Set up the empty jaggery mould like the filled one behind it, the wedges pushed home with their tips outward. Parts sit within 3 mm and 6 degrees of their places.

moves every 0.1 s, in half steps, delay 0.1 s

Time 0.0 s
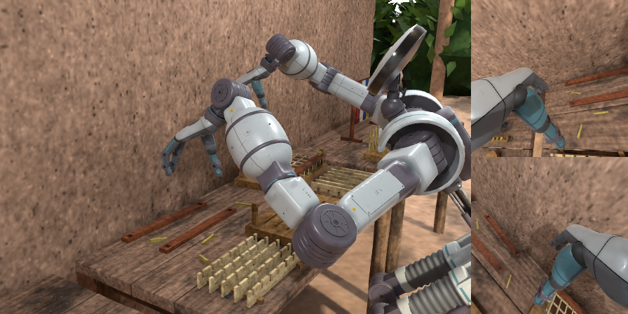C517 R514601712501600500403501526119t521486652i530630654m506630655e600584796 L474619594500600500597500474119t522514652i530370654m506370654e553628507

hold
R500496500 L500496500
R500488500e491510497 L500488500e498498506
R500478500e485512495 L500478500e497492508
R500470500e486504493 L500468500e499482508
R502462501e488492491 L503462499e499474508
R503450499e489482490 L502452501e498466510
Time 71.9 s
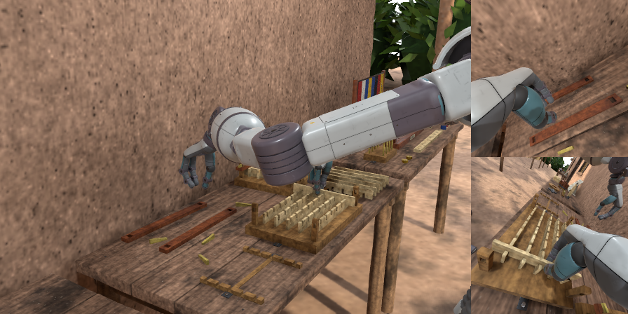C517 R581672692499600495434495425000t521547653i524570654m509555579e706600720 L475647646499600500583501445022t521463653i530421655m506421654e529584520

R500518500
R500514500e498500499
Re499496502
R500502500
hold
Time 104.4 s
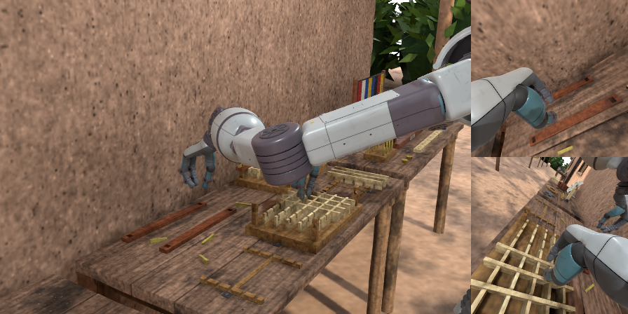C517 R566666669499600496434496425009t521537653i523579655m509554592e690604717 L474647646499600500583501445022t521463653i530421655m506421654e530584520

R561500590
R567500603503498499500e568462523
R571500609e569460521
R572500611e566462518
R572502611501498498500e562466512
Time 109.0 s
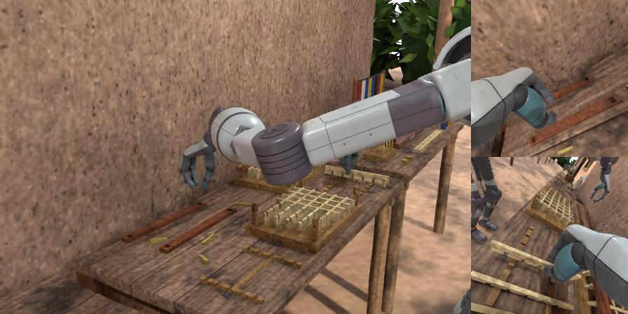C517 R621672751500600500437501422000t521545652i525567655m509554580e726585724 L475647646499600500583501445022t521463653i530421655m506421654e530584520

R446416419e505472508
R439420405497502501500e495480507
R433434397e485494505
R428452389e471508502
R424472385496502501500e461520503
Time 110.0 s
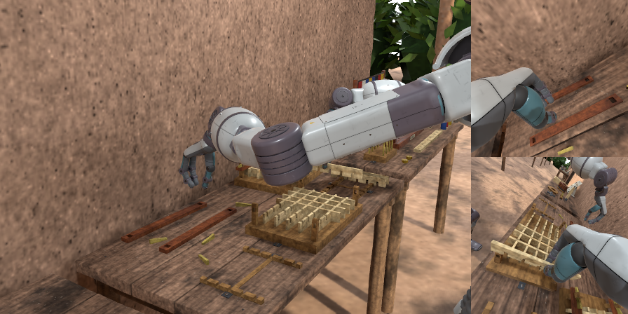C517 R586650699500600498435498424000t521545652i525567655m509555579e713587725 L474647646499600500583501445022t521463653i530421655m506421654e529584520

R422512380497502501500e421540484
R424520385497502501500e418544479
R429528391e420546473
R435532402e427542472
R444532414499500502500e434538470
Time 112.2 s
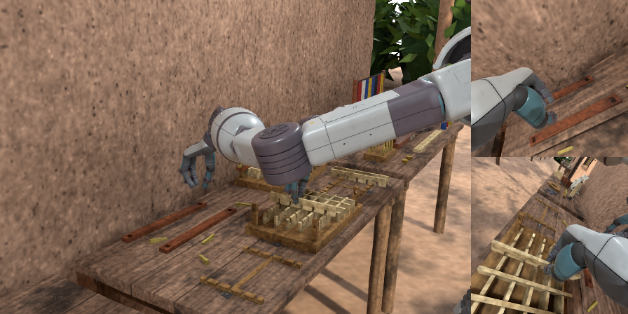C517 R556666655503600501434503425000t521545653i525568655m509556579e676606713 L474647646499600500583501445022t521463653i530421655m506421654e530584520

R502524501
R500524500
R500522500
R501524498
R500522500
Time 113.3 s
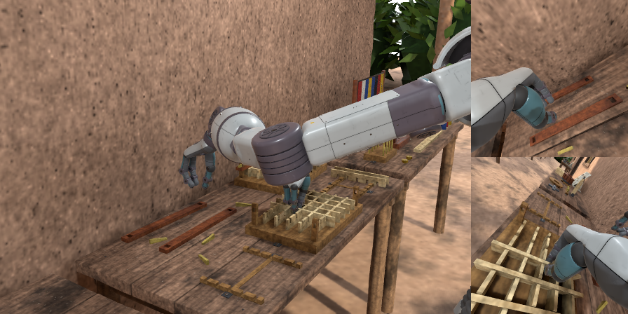C517 R556675655503600501434503425000t521545653i525568655m509556579e676610710 L475647646499600500583501445022t521463653i530421655m506421654e530584520

Rt503511496i502489496
Rt501504499i501496499
Rt500499500i500501500
hold
Rt500499500i500501500
hold
Rt500497500i499503500
Rt500493500i498509500m500499504
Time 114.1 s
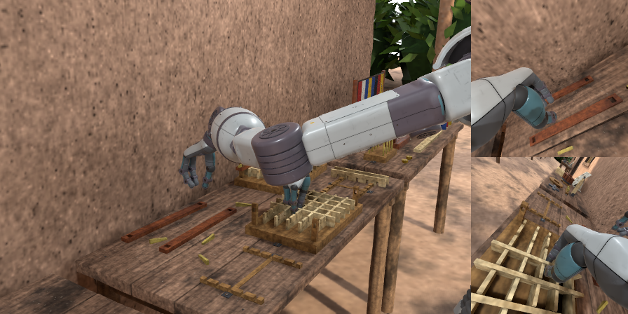C517 R556676655503600501434503425000t521543653i525570655m509556579e676610710 L475647646499600500583501445022t521463653i530421655m506421654e529584520

Rt501493500i499509500m500497505
Rt500496500m500500506
Rm500498506
Rm500500508
hold
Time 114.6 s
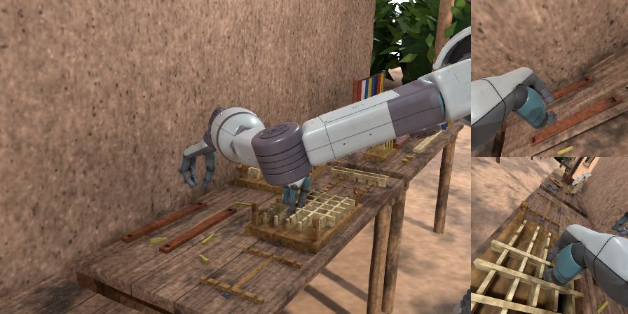C517 R556676655503600501434503425010t521536653i524579655m509554587e676610710 L475647646499600500583501445022t521463653i530421655m506421654e530584520

R500498500m499501504
R500492500
R500476500m500500501
R501462503m500500501
R509458512
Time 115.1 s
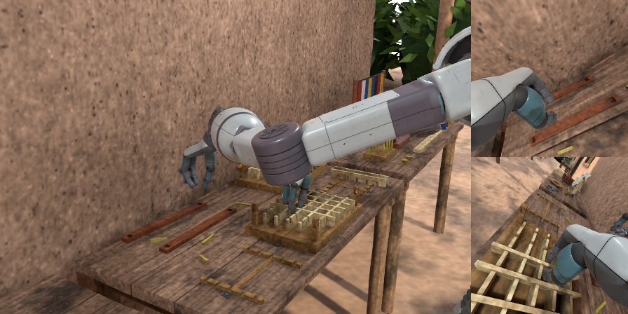C517 R556673655503600501434503425010t521536653i524579655m509554592e676610711 L475647646499600500583501445022t521463653i530421655m506421654e530584520

R517464523500500500500
R529478543e534474523
R539490563e548474526
R555498584e566472528
R566502598500498500500e579472529
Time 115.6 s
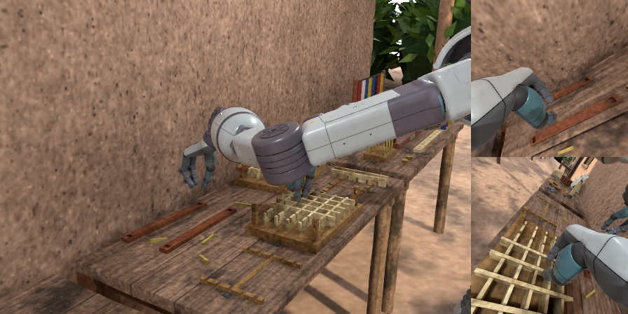C517 R563666665502600501434503425010t521536653i524579655m508554593e682604716 L474647646499600500583501445022t521463653i530421655m506421654e530584520

R572500611e583466528
R574500614e583464524
R575502616498498499500e581464519
R575502616e576464515
R577502617e570466513
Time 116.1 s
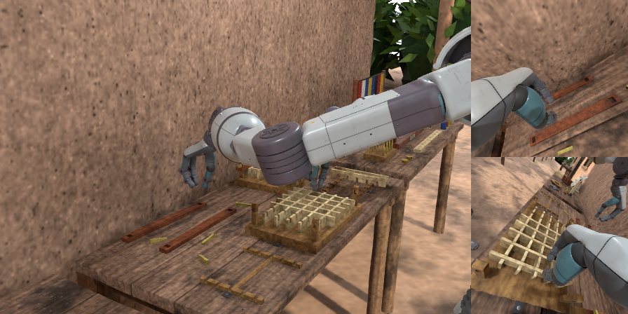C517 R581666692501600501435501424010t521536653i524579655m508554593e703596722 L475647646499600500583501445022t521463653i530421655m506421654e530584520

R576502615e564466511
R577502615e559468508
R575500616500498500500e553468506
R575500616e545470504
R575500616e539474504
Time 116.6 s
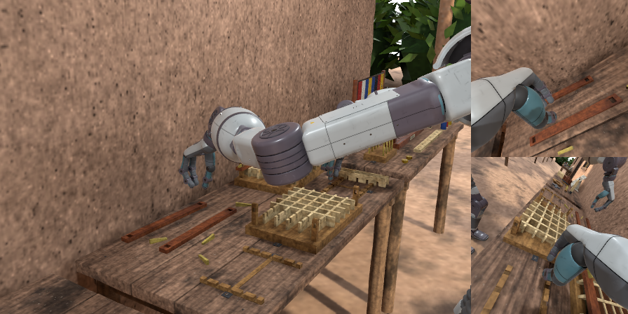C517 R601666722501600500436501423010t521536653i524579655m508554593e719587724 L475647646499600500583501445022t521463653i530421655m506421654e530584520

R575500616e533476503
R577504615501498498500e525482503
R574500614e516484502
R569498608e510486502
R561506595e502492501
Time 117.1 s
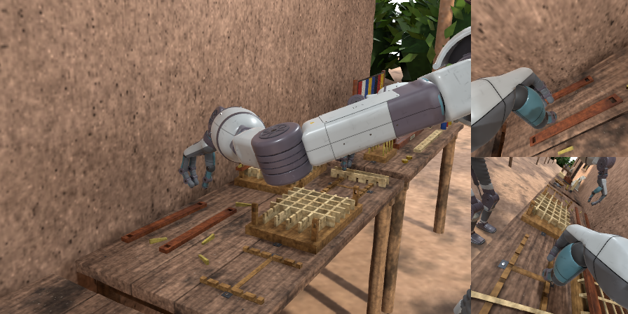C517 R620666751501600500436500423010t521536653i524579655m508554593e727582725 L474647646499600500583501445022t521463653i530421655m506421654e529584520

R552512580500500500500e495500502
R535528557
R524544534
R510546514
R502532505
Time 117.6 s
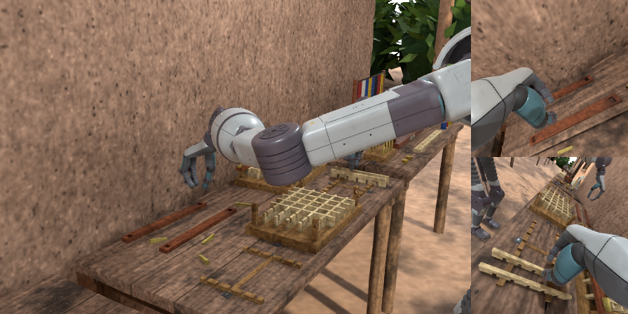C517 R631673766500600499436499423010t521536653i524579655m508554593e726583725 L475647646499600500583501445022t521463653i530421655m506421654e529584520

R498518499
hold
hold
hold
hold
R502510501t500503500i500496500
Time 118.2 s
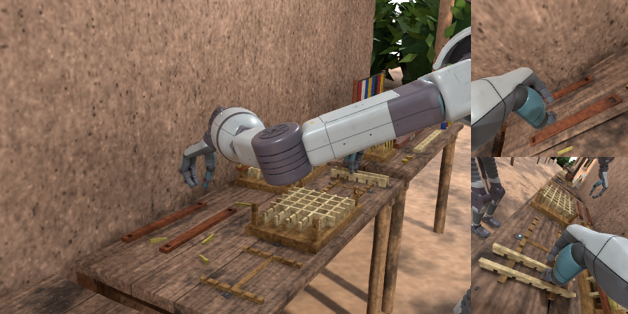C517 R631676766501600500436500423010t521536653i524579655m508554593e724585724 L475647646499600500583501445022t521463653i530421655m506421654e529584520

R502520501t500505500i500495500
R501526498i500495500
R500524500t501504500i501494500
R500518500501500503500t501504500i501494500
R500510500t500504500i501494500
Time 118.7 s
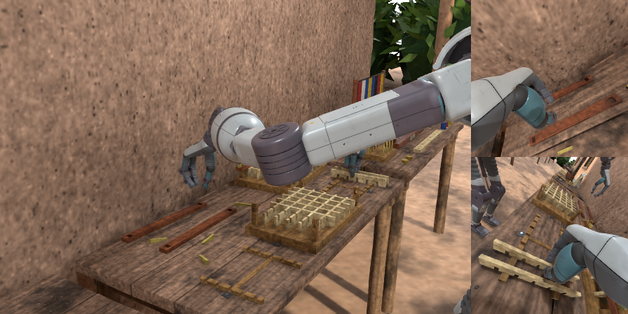C517 R631681766501600500436500423001t521542653i524572655m508554593e723587724 L475647646499600500583501445022t521463653i530421655m506421654e529584520

Rt500504500i501494500
R500500500t499500500i500498499
Rt501506498i501493497m500500498
Rt501512496i502487495m500499496
Rt502516494i503484494
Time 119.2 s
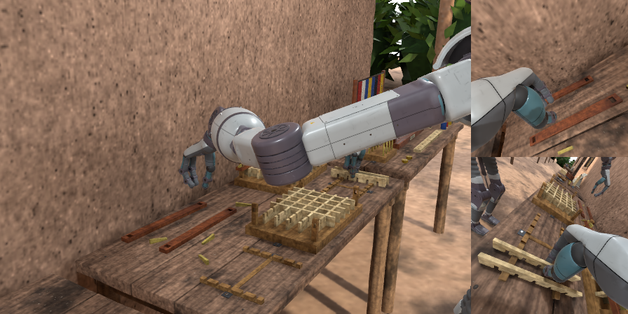C517 R631681766500600500436500423000t521544653i525568655m508554592e723588723 L475647646499600500583501445022t521463653i530421655m506421654e529584520

Rt502515495m500500496
Rt502515495i503484494m500500496
Rm500500496
Ri502484494m500500496
R498494499
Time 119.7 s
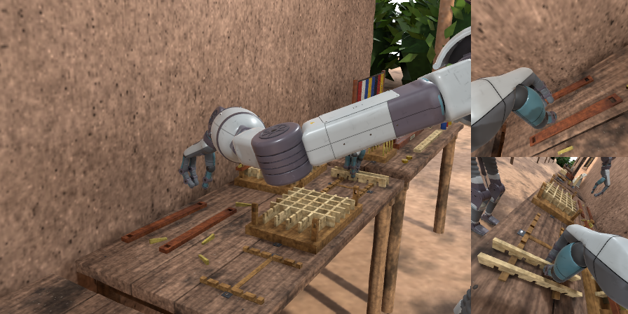C517 R631681766500600500436500423000t522545653i526568655m508554585e723588723 L475647646499600500583501445022t521463653i530421655m506421654e529584520

R498480495m501500496
R492466487
R484460475m500501497
R474452461
R465440449e514470507
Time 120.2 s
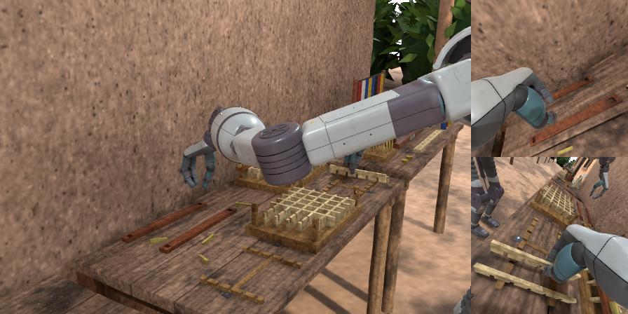C517 R628675763500600500436500423000t521545652i525568655m509554580e726586724 L475647646499600500583501445022t521463653i530421655m506421654e529584520

R457428436m500501499
R449420422
R445424412498500499500
R435430402
R431446396e483496507
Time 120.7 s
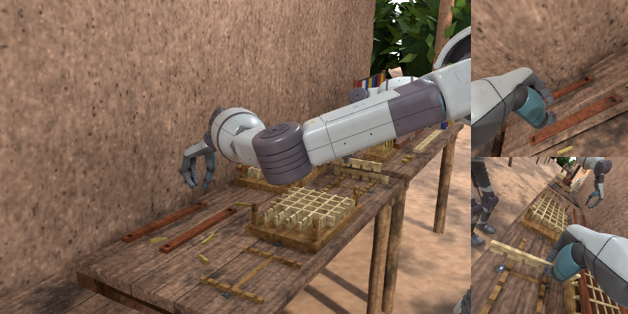C517 R616657744500600501436501423000t521545652i525568655m509556579e729579725 L475647646499600500583501445022t521463653i530421655m506421654e530584520

R428466389e473506505
R426482388497502501500e463518503
R424492385e455526501
R424498385497502501500
R423498383
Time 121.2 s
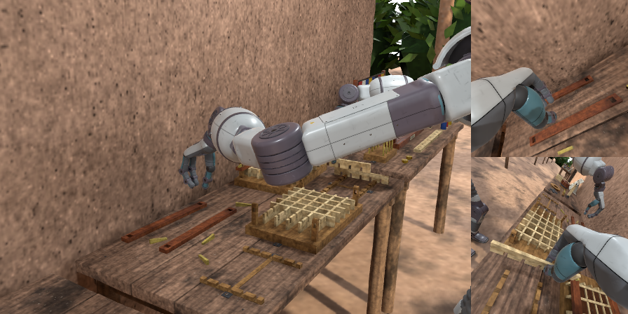C517 R598650716501600500436500423000t521545652i525568655m509556579e722581726 L475647646499600500583501445022t521463653i530421655m506421654e529584520

R424500385498502499500
R424500385e430534494
R424500385e425532490
R423500383499502502500e420534486
R424504385e418536481
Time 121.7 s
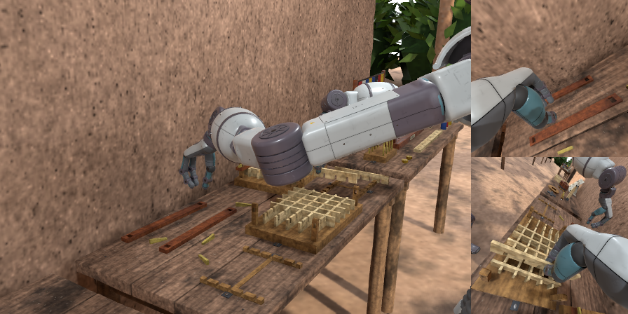C517 R578650687501600500435500424000t521545652i525568655m509556579e705590725 L475647646499600500583501445022t521463653i530421655m506421654e529584520

R426514386497502501500e413540475
R429522389e415542471
R431528396
R440532408
R448532421t503515495
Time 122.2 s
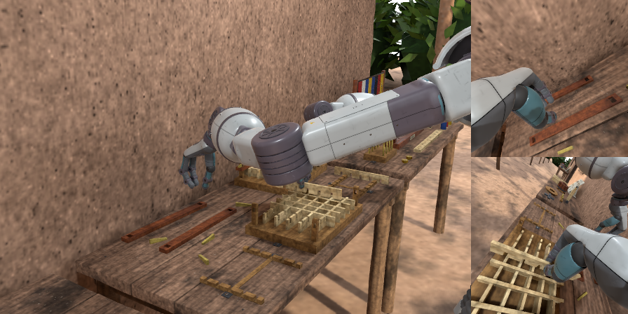C517 R560655660501600499434500425000t521545652i525568655m509556579e683600718 L475647646499600500583501445022t521463653i530421655m506421654e530584520

R457528436
R468524448
R477518464
R486518480
R495514492
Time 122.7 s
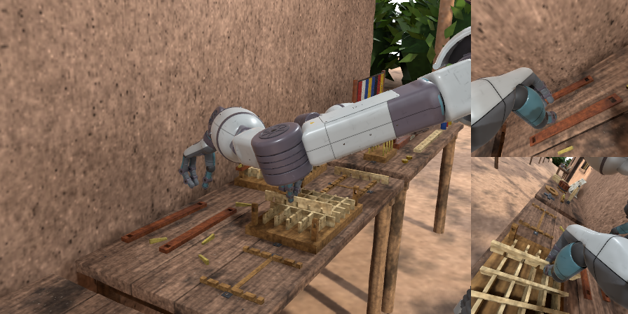C517 R551662646501600499434500425000t521545652i525568655m509556579e670607711 L474647646499600500583501445022t521463653i530421655m506421654e529584520

R499508497
hold
R500500500
hold
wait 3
R501508503497502503500t504515495
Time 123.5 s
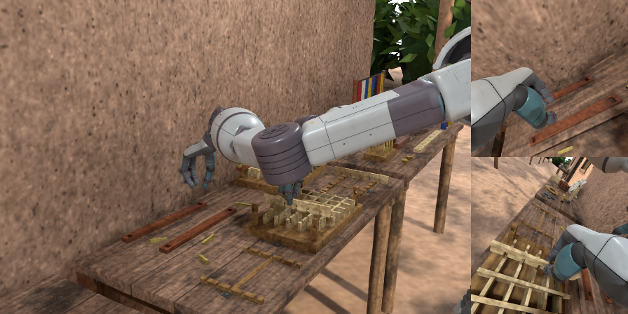C517 R550663646501600499434499425000t521545652i525568655m509556579e669608710 L475647646499600500583501445022t521463653i530421655m506421654e529584520

R501516503494502504500
R501524503
R499520502
R499522502499500502500
R500524500
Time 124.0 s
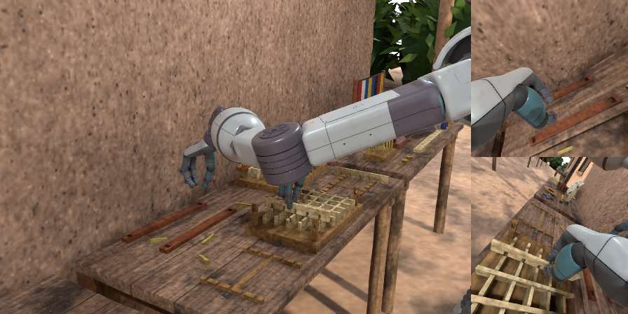C517 R550667646499600496433496426000t522545652i525568655m509556579e671610709 L475647646499600500583501445022t521463653i530421655m506421654e529584520

R501526498e501504496
R500522500
R499522502
R500524500
R501520498
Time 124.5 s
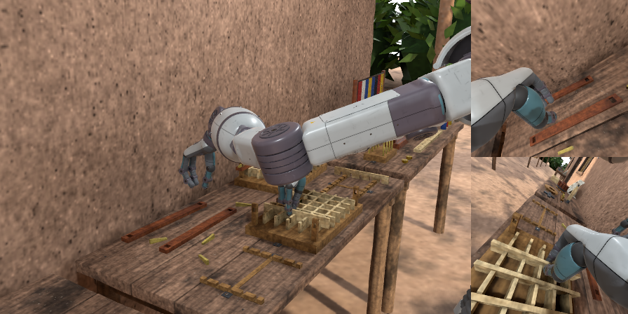C517 R550673646498600496433496426000t522545652i525568655m509556579e672612708 L475647646499600500583501445022t521463653i530421655m506421654e530584520

R500512500
R500506500
hold
hold
hold
Rt502507498i501492497
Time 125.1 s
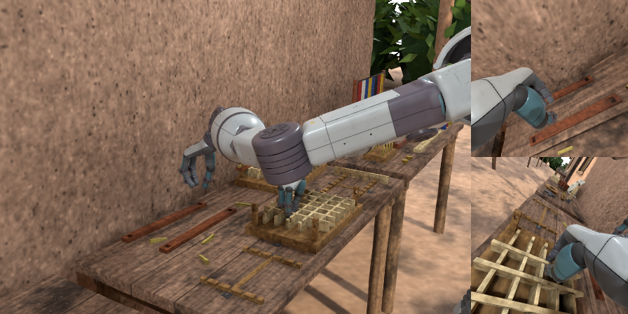C517 R550675646498600496433495426000t522545652i525568655m509556579e672613707 L475647646499600500583501445022t521463653i530421655m506421654e530584520

Rt499500500i500499500
Rt500499500i500501500
hold
Rt501500500i500501500
Rt501499500
Rt500495500i499505500m500500501
Rt500491500i498511499m500499506
Rt500493500i499509499m500499504
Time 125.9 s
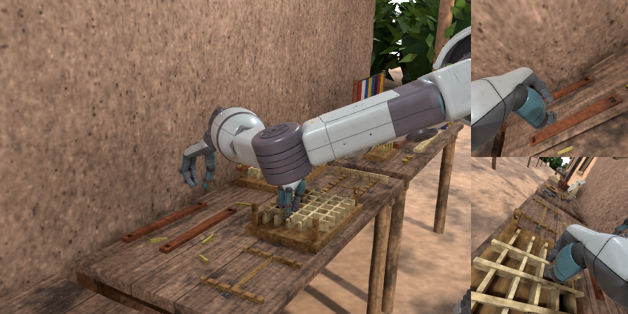C517 R550676646498600496433495426001t522542653i525571655m509556579e672613707 L475647646499600500583501445022t521463653i530421655m506421654e530584520

Rt500497500i499505500m500499508
Rt500501500m500500505
Rm500501505
Rm500500503
R500496500m500500503
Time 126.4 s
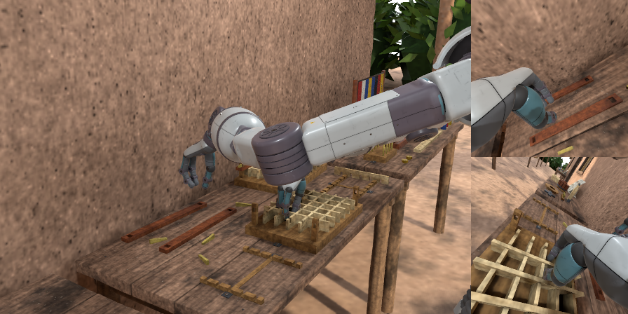C517 R550676646498600496433495426010t522536653i523580655m509555588e672613707 L475647646499600500583501445022t521463653i530421655m506421654e530584520

R500486500m500500503
R500466500
R504456506m500500502
R512458519
R527472537501500498500
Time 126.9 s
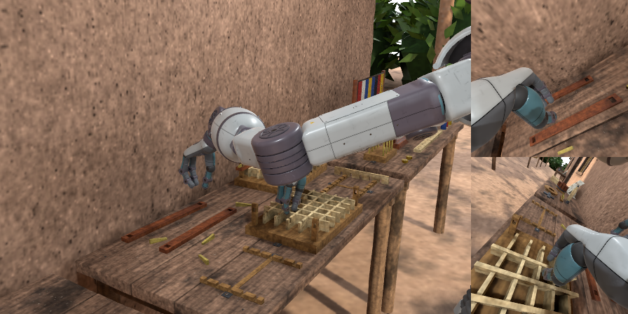C517 R550670646498600496433495426010t522537653i523580655m509554592e672611708 L474647646499600500583501445022t521463653i530421655m506421654e530584520

R537486556
R551496578
R565502598e576470536
R572502611501498498500e584462537
R576500619e584460533
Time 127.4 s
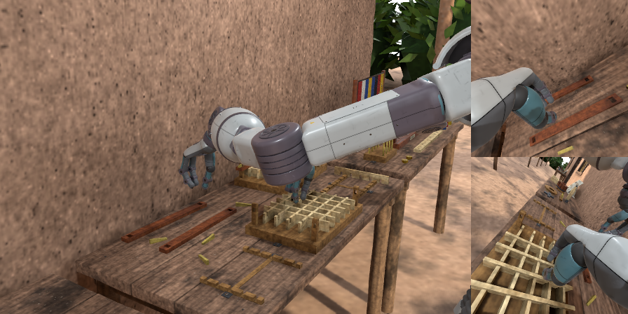C517 R561666662498600496433496426010t522537653i523580655m509554593e685605715 L474647646499600500583501445022t521463653i530421655m506421654e530584520

R578500620503498499500
R580502618
R579502618501498498500
R578500620
R578502620501498496500e563460514
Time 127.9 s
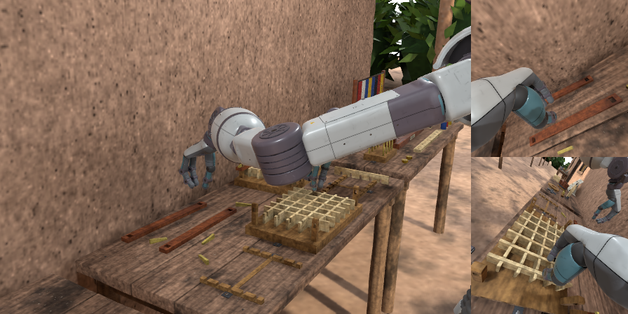C517 R581666692498600497434497425010t522537653i523580655m509554593e706596722 L475647646499600500583501445022t521463653i530421655m506421654e530584520

R578500620e557460512
R576500619e552462508
R578500620503498499500e547468504
R578502620e541470504
R578502620
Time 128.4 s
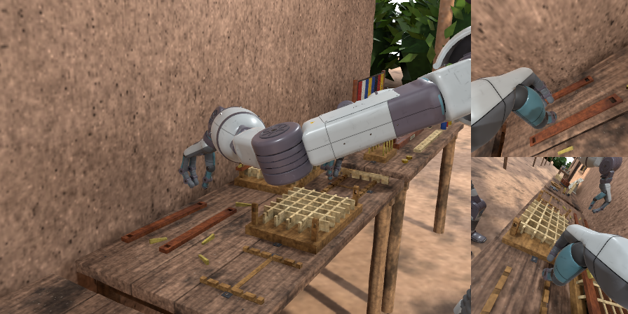C517 R601666722499600498435498424010t522537653i523580655m509554593e721587724 L474647646499600500583501445022t521463653i530421655m506421654e530584520

R578502620
R578500620503498497500
R577502617
R574500614e502484505
R570502606
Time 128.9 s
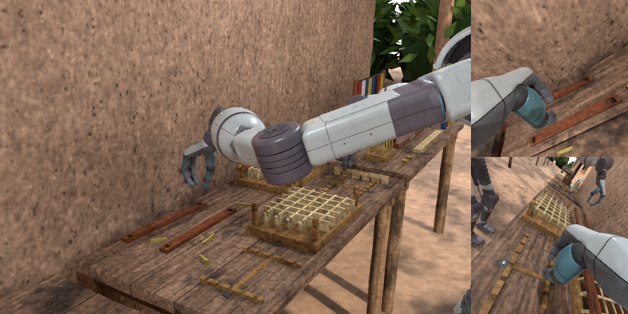C517 R621666752500600499436499423010t522537653i523580655m509554593e728582724 L475647646499600500583501445022t521463653i530421655m506421654e530584520

R561504595
R548520573503498497500
R530538551
R515548529
R505544510
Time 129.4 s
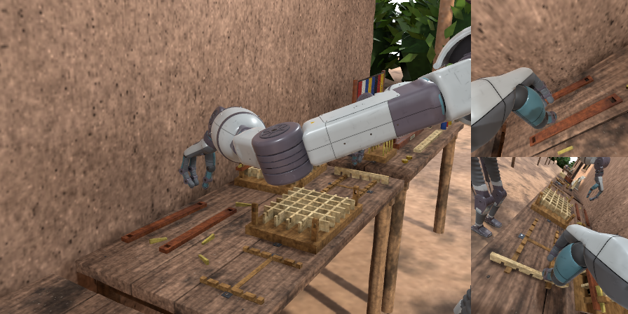C517 R635670773500600500437500422010t522537653i523580655m509554593e725583725 L475647646499600500583501445022t521463653i530421655m506421654e530584520

R502526501
R499510497
hold
hold
hold
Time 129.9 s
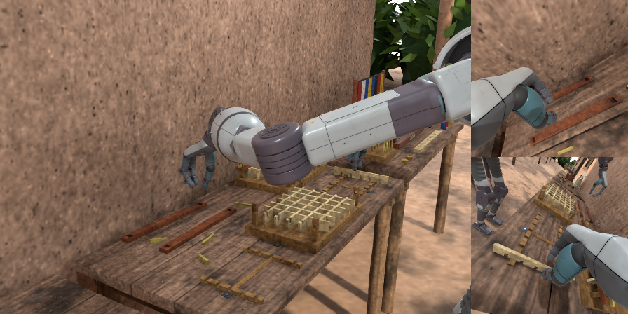C517 R636676775501600500437501422010t522537653i523580655m509554593e722586724 L475647646499600500583501445022t521463653i530421655m506421654e530584520

hold
hold
hold
R500510500t500502500i501496500
R502520501499502502500t500504500i501495500
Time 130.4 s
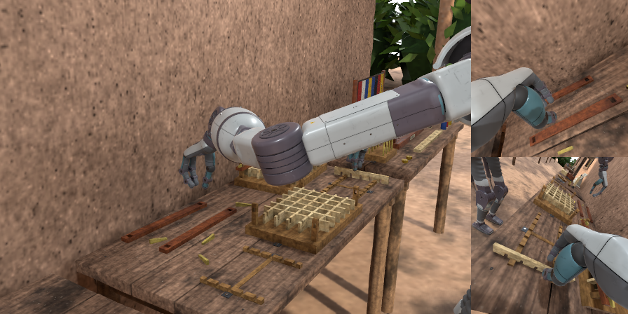C517 R636676775501600500437501422010t522537653i523579655m509554593e722586724 L475647646499600500583501445022t521463653i530421655m506421654e530584520

R500528500i501495500
R500524500t499503500i500495500
R500518500t499503500i500495500
R502512501t500503500i501495500
Rt500503500i501495500e497496503
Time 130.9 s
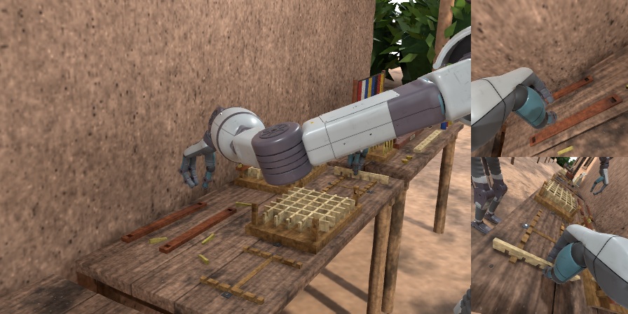C517 R636681775500600500436500423000t521542653i524571655m509554593e721588723 L475647646499600500583501445022t521463653i530421655m506421654e530584520

Rt500503500i500495500
Rt500501500i500497499
Rt501507498i501491497m500500497
R500500500t502513495i503486494m500499496
Rt502516495i503485494m500499496
